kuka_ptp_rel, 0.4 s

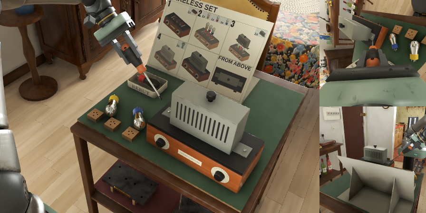R joints -54 51 -51 78 -6 77 -8, 586 99 240, -3 -71 -71, -38 66 -65, 32. Torso joints 525. Camera -85 -407 794, 64 38 -67, 54 -84 3

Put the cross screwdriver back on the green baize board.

PTP_REL {A1 8.03, A2 11.67, A3 9.36, A4 -19.80, A5 -6.77, A6 10.39, A7 -26.46}
GRIP(26.4)
